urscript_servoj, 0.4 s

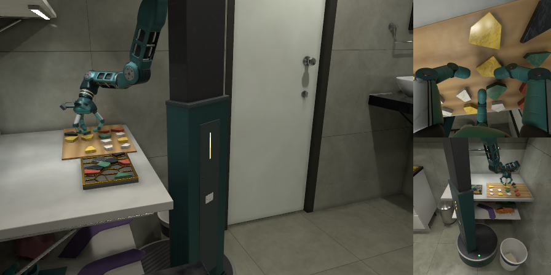R joints -8 14 74 40 -95 81, 429 120 47, -1 1 -100, 31 -95 -1, 47, tips 0 -32 137, 28 16 136, -27 16 137. Torso joints 810. Base. Camera -887 925 470, 59 -75 -29, -78 -62 1
servoj([-0.1383, 0.2416, 1.2959, 0.6957, -1.6647, 1.4216])
rq_move(174)
set_thumb([0.000, -0.032, 0.137])
set_index([0.028, 0.016, 0.136])
set_middle([-0.027, 0.016, 0.137])
set_torso([0.810])
set_base([0.000, 0.000, 0.0000])

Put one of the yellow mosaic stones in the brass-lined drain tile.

servoj([-0.1158, 0.3067, 1.1454, 0.6850, -1.6089, 1.3480])
rq_move(173)
set_thumb([0.000, -0.033, 0.137])
set_base([0.000, 0.000, 0.0005])
